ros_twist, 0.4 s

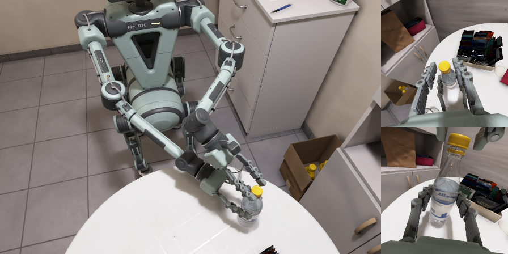R 863 199 832, 74 65 -17, 66 -75 0, 56. L 857 192 948, 63 52 -57, 63 -77 0, 43. Camera 1163 -56 1659, -61 14 -78, 23 97 -1

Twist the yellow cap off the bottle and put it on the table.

right_twist: {linear: {x: 0.000, y: -0.002, z: 0.000}, angular: {x: 0.00, y: 0.00, z: 0.00}}
right_gripper: {position: 0.053}
left_twist: {linear: {x: -0.003, y: 0.008, z: -0.002}, angular: {x: -0.01, y: 0.01, z: -1.37}}
left_gripper: {position: 0.043}
